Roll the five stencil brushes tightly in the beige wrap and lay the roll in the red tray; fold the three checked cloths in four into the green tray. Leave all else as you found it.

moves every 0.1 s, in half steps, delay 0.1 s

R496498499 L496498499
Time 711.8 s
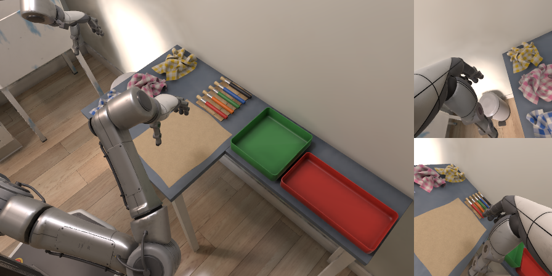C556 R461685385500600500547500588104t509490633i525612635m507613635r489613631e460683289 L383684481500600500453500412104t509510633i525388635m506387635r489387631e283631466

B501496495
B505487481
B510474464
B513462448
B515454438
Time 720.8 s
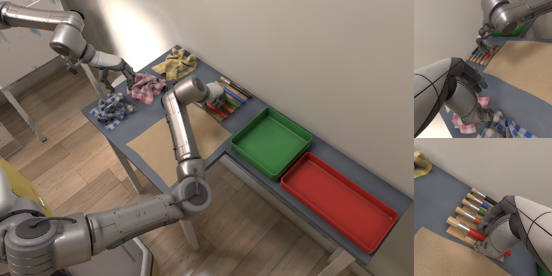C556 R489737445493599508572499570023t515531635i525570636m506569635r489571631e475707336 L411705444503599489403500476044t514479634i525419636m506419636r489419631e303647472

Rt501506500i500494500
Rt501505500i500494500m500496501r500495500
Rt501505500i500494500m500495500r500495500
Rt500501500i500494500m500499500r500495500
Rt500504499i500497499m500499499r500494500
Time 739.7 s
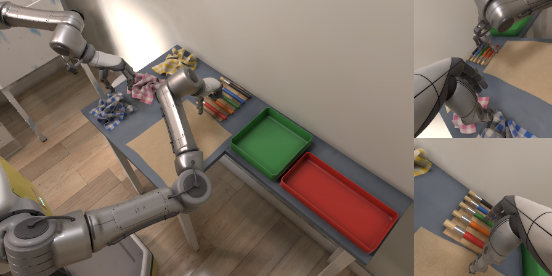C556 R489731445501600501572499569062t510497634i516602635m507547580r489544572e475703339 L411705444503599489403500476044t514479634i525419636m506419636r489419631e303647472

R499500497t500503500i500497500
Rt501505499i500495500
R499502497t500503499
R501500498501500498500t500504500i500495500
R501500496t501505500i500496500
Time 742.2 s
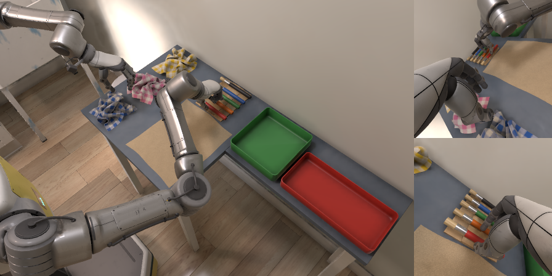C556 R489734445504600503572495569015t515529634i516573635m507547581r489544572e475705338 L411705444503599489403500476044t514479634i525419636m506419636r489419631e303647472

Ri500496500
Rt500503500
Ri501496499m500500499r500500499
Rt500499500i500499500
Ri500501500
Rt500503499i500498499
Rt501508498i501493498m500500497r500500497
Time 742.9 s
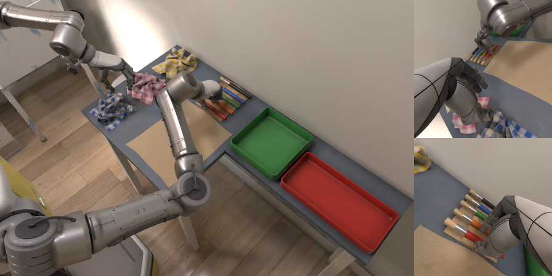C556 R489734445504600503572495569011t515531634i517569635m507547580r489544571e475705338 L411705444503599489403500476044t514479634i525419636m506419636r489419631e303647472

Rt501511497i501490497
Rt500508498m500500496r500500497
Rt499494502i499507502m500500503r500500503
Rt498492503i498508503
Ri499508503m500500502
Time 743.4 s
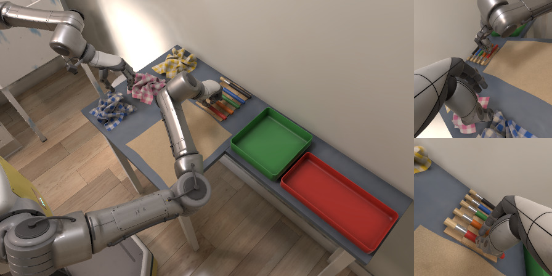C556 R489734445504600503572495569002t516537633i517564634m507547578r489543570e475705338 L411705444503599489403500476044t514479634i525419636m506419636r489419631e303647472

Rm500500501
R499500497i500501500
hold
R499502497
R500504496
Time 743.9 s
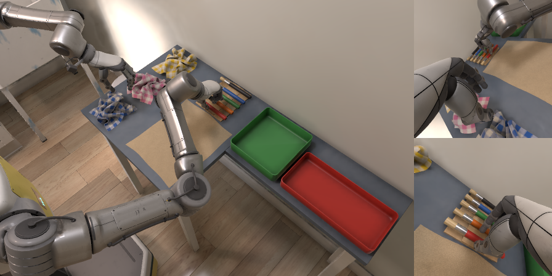C556 R489734445504600503572495569009t516532634i517568635m507547580r489544571e475705338 L411705444503599489403500476044t514479634i525419636m506419636r489419631e303647472

R500506496
R501508498
R501508498
R499508497
R499506497
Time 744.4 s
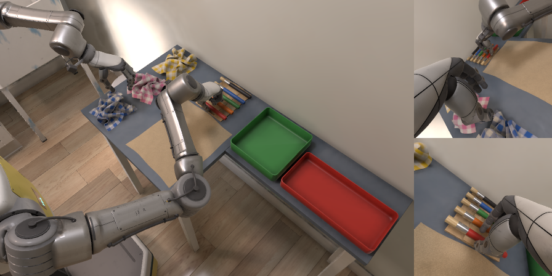C556 R489736445504600503572495569009t516532634i517568635m507547580r489544571e475706338 L411705444503599489403500476044t514479634i525419636m506419636r489419631e303647472

R499504497
R501502498
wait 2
Rt500502500
Rt501505500i500496500
Rt501506500
Rt500503500i500495500
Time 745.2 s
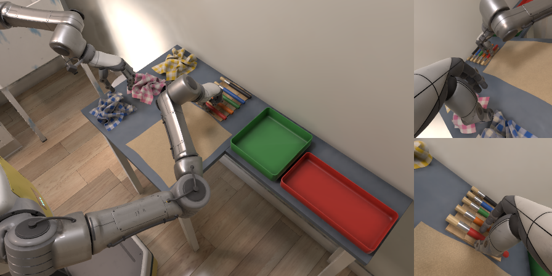C556 R489737445504600503572495569006t516534635i517566636m507547580r489544571e474707338 L411705444503599489403500476044t514479634i525419636m506419636r489419631e303647472

Rt500500499i501495500
Ri501495500
Rt501505499i501498499
Rt501510498i501494497m500500498r500500498
Rt501511498i501493497m500500496r500500497
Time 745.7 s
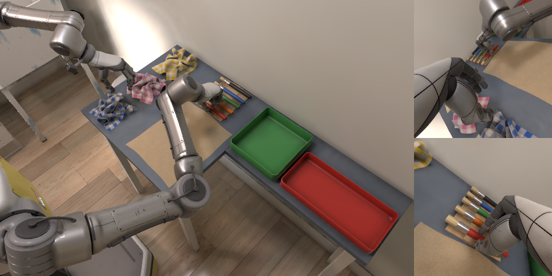C556 R489737445504600503572495569004t516535634i517563635m507547580r489544571e474707338 L411705444503599489403500476044t514479634i525419636m506419636r489419631e303647472

Rt501510498r500500497
Rt501509498m500500497r500500497
Rt501509498m500500497r500500497
Rt501509497m500500497r500500497
hold
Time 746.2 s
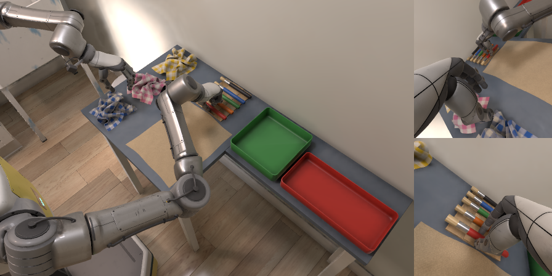C556 R489737445504600503572495569003t516535635i517563635m507547575r489544566e474707338 L411705444503599489403500476044t514479634i525419636m506419636r489419631e303647472

Rt501509498m500500498r500501498
R501498498
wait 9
R499500497
hold
Rt501508497
R499498497t500504499i500497499
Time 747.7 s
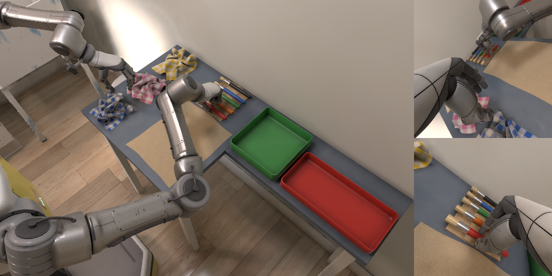C556 R489737445504600503572495569003t516536635i517563635m507547573r489545564e474707338 L411705444503599489403500476044t514479634i525419636m506419636r489419631e303647472

Rt500501500i500499500
R501496498t500499500i500501500
R501494498t500499500
R499494497
R496494500
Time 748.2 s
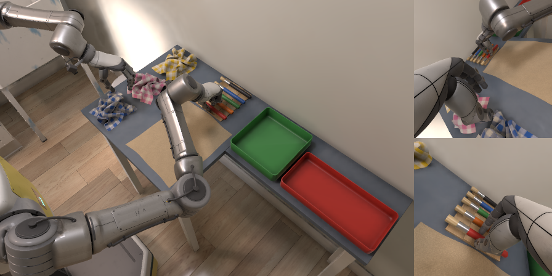C556 R489736445504600503572495569004t516535635i517564635m507547573r489545564e474706338 L411705444503599489403500476044t514479634i525419636m506419636r489419631e303647472

R492496505t499496500i499504500
R485498512t499495500i499505500m500500501r500500501
R482498515m500500502r500499504
R481498516503500499500t500499500m499501504r500499505
R481498516m499501504r500499505
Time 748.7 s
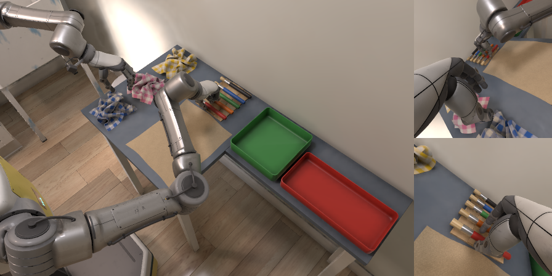C556 R486736448504600503572495569011t515531635i516569635m507547575r489544568e472706341 L411705444503599489403500476044t514479634i525419636m506419636r489419631e303647472

R484500513i500501500m500500502
R488500510m500500502r500500502
R492502505m500500502
R495502502
R499504497m500500502
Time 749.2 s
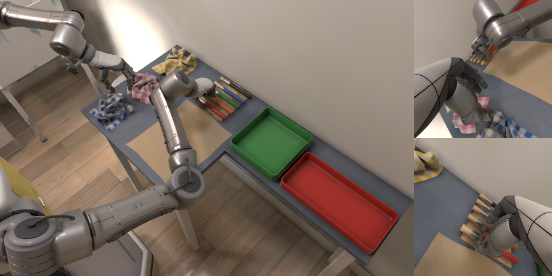C556 R483737451504600504572494569011t515531635i517570635m507548578r489543571e470707344 L411705444503599489403500476044t514479634i525419636m506419636r489419631e303647472

R499504497
hold
R501500498m500499501
hold
hold
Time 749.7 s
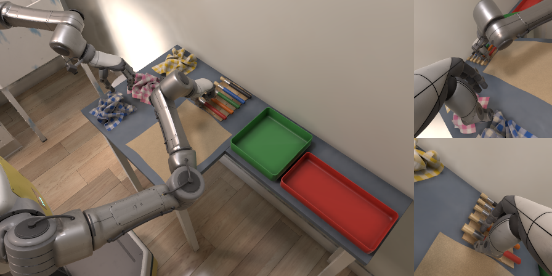C556 R483738451504600504572494569011t515531635i517570635m507547580r489544571e470707344 L411705444503599489403500476044t514479634i525419636m506419636r489419631e303647472

hold
Rt501503499
Rt501506500i500497501
hold
Rt500501500i500495500
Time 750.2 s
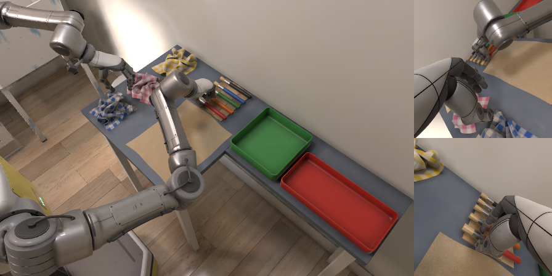C556 R483738451504600504572494569006t516535635i517568636m507547580r489544571e470707344 L411705444503599489403500476044t514479634i525419636m506419636r489419631e303647472

Rt500498500i501493500
Ri501493500
Rt500504499i500497499
Rt501509498i501494497m500500498r500500499
Rt501514496i501491495m500500496r500500497
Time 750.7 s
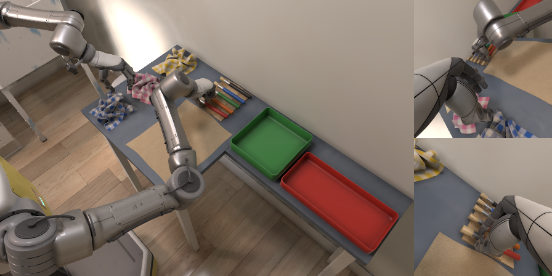C556 R483738451504600504572494569005t516534635i517563636m507547580r489544571e470707344 L411705444503599489403500476044t514479634i525419636m506419636r489419631e303647472

Rt502514496i502490496
Rt501513497m500500496r500500497
Rt501512497m500500497r500500497
Rt501512497m500500497r500500497
Rt501512497m500500497r500500497
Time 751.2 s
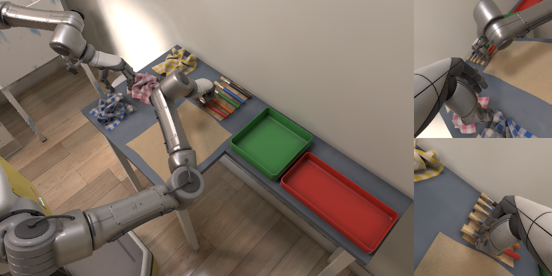C556 R483738451504600504572494569003t516536634i518563635m507547574r489544565e470707344 L411705444503599489403500476044t514479634i525419636m506419636r489419631e303647472

Rt501512497m500500497r500501497
Rt501512496m500500497r500501497
Rt501512496m500500497r500501497
Rt501512496m500500497r500501498
Rt501512497m500501498
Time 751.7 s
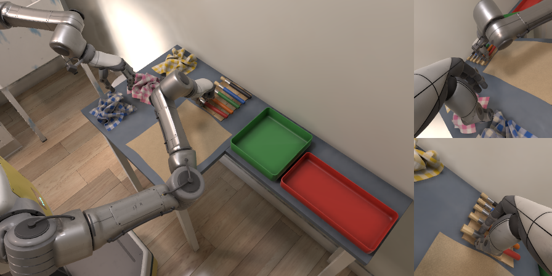C556 R483738451504600504572494569003t516536634i518563635m507548569r489545561e470707344 L411705444503599489403500476044t514479634i525419636m506419636r489419631e303647472

Rt501512497m500501498r500502499
R499496497t501512497m500501499
R499492497t501512496
R499488497t501512496
R501484496t501512496
R500482496t500511497i501490497
